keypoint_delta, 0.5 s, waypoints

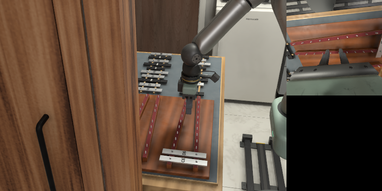R 153 749 1095, 0 100 0, -21 0 -98, 32. Base. Camera 1714, -2 53 85, 100 3 0

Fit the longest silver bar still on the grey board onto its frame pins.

R536500694501501500501501500
